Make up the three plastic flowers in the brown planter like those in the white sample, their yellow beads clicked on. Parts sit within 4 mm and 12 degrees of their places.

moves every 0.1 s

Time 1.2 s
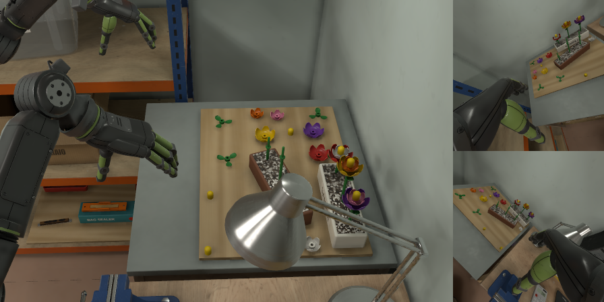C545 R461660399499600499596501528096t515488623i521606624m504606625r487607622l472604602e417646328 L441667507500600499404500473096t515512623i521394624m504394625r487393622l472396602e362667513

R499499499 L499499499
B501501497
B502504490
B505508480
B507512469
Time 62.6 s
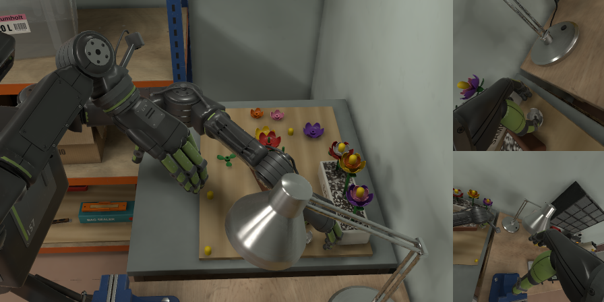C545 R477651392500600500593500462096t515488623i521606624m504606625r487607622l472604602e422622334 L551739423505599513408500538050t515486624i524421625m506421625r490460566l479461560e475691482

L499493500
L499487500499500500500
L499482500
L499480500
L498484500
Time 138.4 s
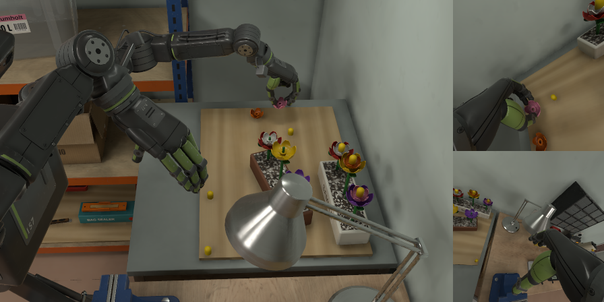C545 R477651392500600500593500462096t515488623i521606624m504606625r487607622l472604602e422622334 L539722526498600500401499485023t515473624i524433625m506435625r490459561l479460555e442691535

L501468458499508503500
L500472456499508503500
L501474453500509503500
L501475453500509504500
L501477452499509504500e521488480
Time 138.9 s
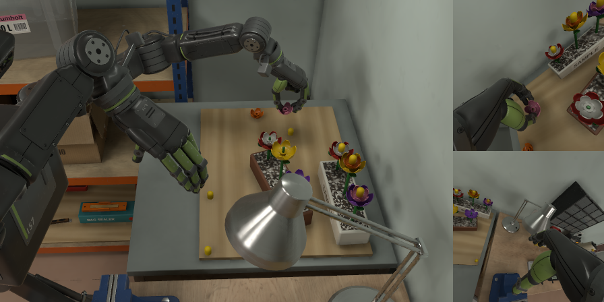C545 R477651392500600500593500462096t515488623i521606624m504606625r487607622l472604602e422622334 L540709505493600500400493500023t515473624i524433625m506435625r490459561l479460555e452686527

L501478452499510504500e519486478
L500479451499510504500
L500481451500510504500
L501480450500510503500
L501481451499509503500
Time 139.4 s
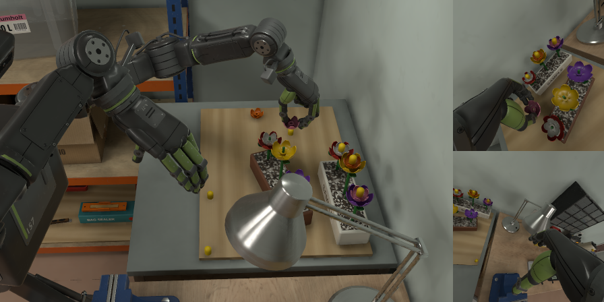C545 R477651392500600500593500462096t515488623i521606624m504606625r487607622l472604602e422621334 L541698476486599501403486520023t515473624i524433625m506435625r490459561l479460555e463680513

L500482451499508503500
L500483450500508503500
L500485451500508503500
L501485450499507502500
L500489455499506502500
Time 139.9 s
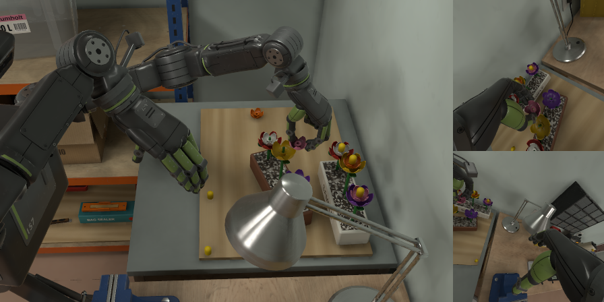C545 R477651392500600500593500462096t515488623i521606624m504606625r487607622l472604602e422621334 L542690450481598502408481534023t515473624i524433625m506435625r490459561l479460555e471673494

L499494462500505501500e506488471
L499501474500503501500e503494481
L499506489
L499508498
Lt500498500
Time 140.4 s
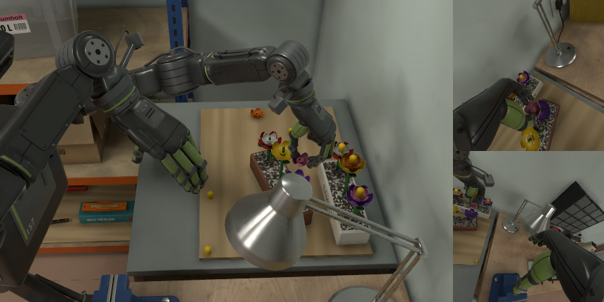C545 R477651392500600500593500462096t515488623i521606624m504606625r487607622l472604602e422621334 L542692441479598503410479537023t515473624i524433625m506435625r490459561l479460555e473671486

hold
Lt500496500i500503500m500501500
hold
Lt500495499m500502500r500499499
Li499504499m500503499l500500499
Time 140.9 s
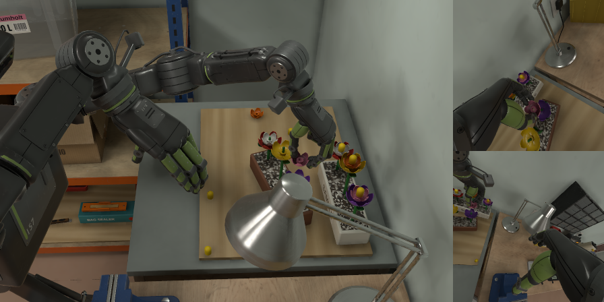C545 R477651392500600500593500462096t515488623i521606624m504606625r487607622l472604602e422621334 L542692441479598503410479537023t514472625i524434626m506435625r490459561l479460555e473672486

Lt500494499
hold
Lt501494499
hold
L498499500
hold
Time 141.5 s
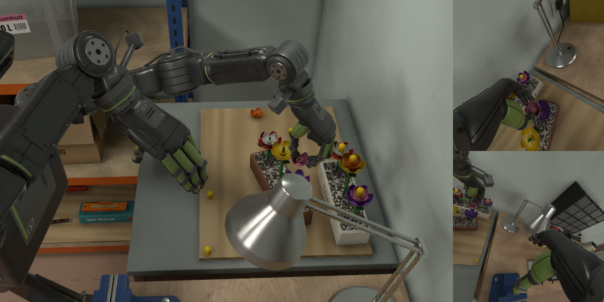C545 R477651392500600500593500462096t515488623i521606624m504606625r487607622l472604602e422621334 L542692441479598503409480537022t514473625i524434626m506436625r490458560l478460554e473672486

hold
L499499500
hold
L499500500
L499504500500499500500
L499510500501499501500
L499517499501498501500
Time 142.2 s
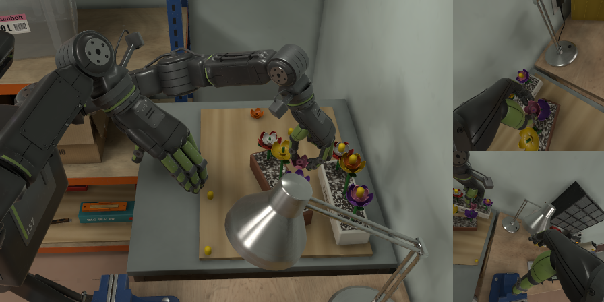C545 R477651392500600500593500462096t515488623i521606624m504606625r487607622l472604602e422621334 L542695442478598504409478536022t514473625i524434626m506436625r490458560l478460554e473673487

L499522499500498501500
L499518500
L499512500
hold
L498501500
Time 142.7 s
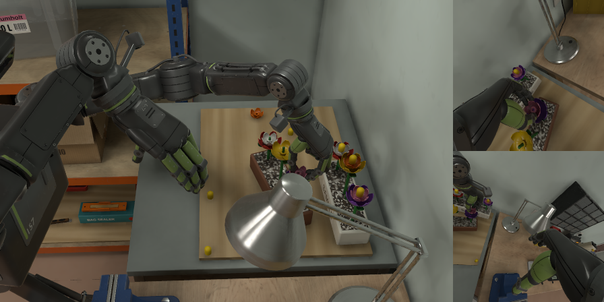C545 R477651392500600500593500462096t515488623i521606624m504606625r487607622l472604602e422621334 L542703441477597503409478535022t514473625i524434626m506436625r490458560l478460554e473678489

Lt502494498m500501500r500500499
hold
hold
hold
Li500504499
L498499499500501500500
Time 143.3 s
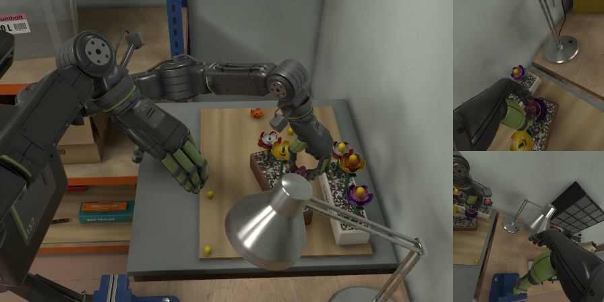C545 R477651392500600500593500462096t515488623i521606624m504606625r487607622l472604602e422621334 L542703441477597503409478535022t514473624i524434626m506436625r490458560l478460554e473678489

L498500499t502493499
L498503499m500502500
L498504500
L498504500500500498500
L498504500499500495500
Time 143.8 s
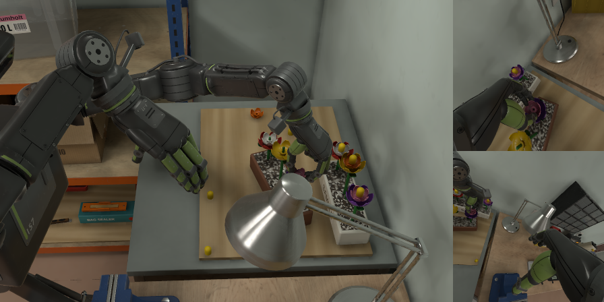C545 R477651392500600500593500462096t515488623i521606624m504606625r487607622l472604602e422621334 L542704441479598503409479536022t515473625i525435625m506437625r490458560l478460554e473679490

L498504500499500493500
L497502500499500493500t500496499i499503500m500502499l500499499
L497501500499500495500
hold
L499500500500500499500m500501500l501500500
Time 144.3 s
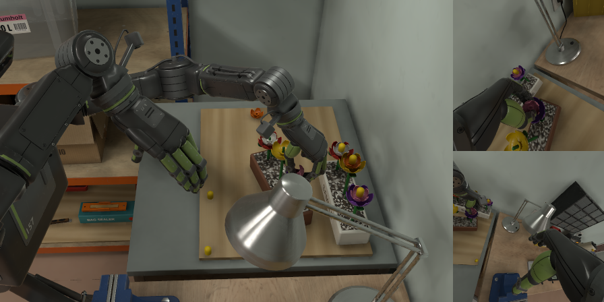C545 R477651392500600500593500462096t515488623i521606624m504606625r487607622l472604602e422621334 L541706441488599502407488536012t516467623i523440625m506439624r490458559l478459553e472683496

L500500499i500501500
Lt499497500m500501500
hold
L499499500
hold
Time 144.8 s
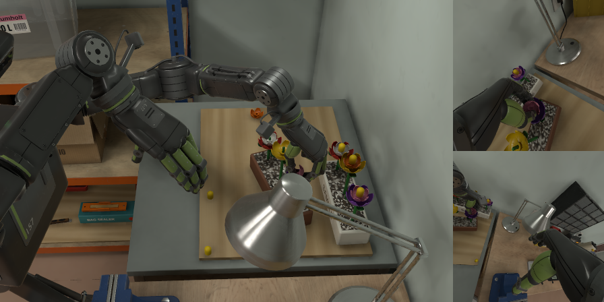C545 R477651392500600500593500462096t515488623i521606624m504606625r487607622l472604602e422621334 L541706441488599502407488536011t516467624i523441625m506440624r490458559l479459554e472683496

Lt500496499i500501500m500502500
Li500502500
Lt500496499
Lt500495499
Lm500501500
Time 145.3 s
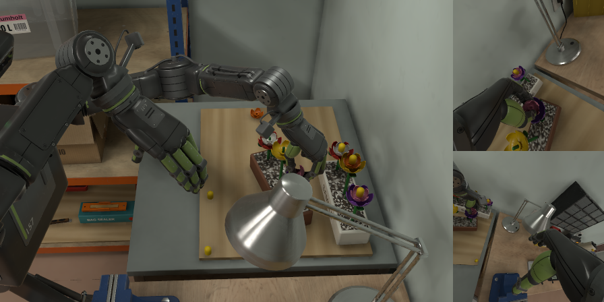C545 R477651392500600500593500462096t515488623i521606624m504606625r487607622l472604602e422621334 L541706441488599502407488536008t516466624i523443625m506442624r490458559l479459554e472683496

Li500501500
hold
hold
L500498499t500494499r500500499
L500496499t500493498i500502499m500501499l500500499
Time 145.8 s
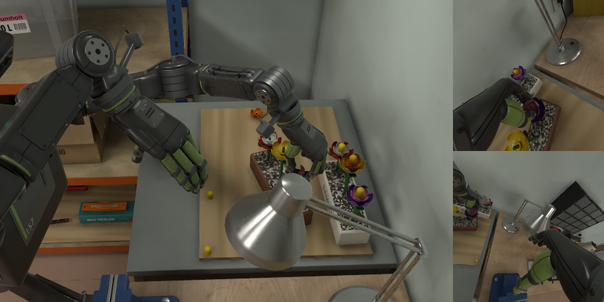C545 R477651392500600500593500462096t515488623i521606624m504606625r487607622l472604602e422621334 L541706441488599502407488536007t515465624i523443625m506443624r490458559l479459553e472683495

L499495499r500499498
L499494499i500503499m500502500
L498489500t500498499
L498484500t500499500i499502500m500501500r500500501
L498485500l501500501
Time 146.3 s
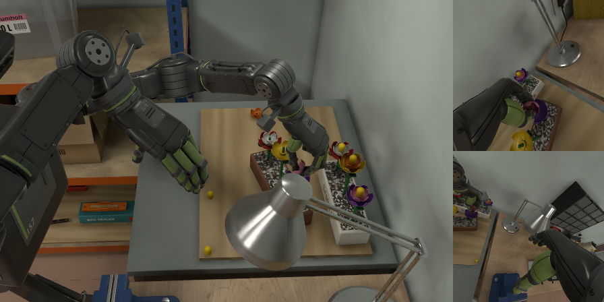C545 R477651392500600500593500462096t515488623i521606624m504606625r487607622l472604602e422621334 L541701441488599502407488536005t515464624i523444625m506443624r490458558l478459553e472680495

L499488499r500501501
L499493499t501497500m500501500
Lr500500501
Lt501496499
Li500502500m500502500
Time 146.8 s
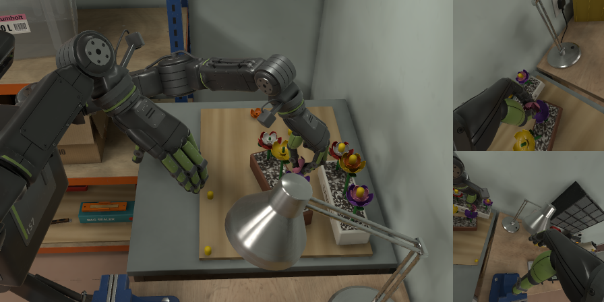C545 R477651392500600500593500462096t515488623i521606624m504606625r487607622l472604602e422621334 L541699441488599502407488536005t516463624i523444625m506444625r490458559l479459554e472679494

Li500503499m500502499
hold
Lt500496499
hold
L498498500
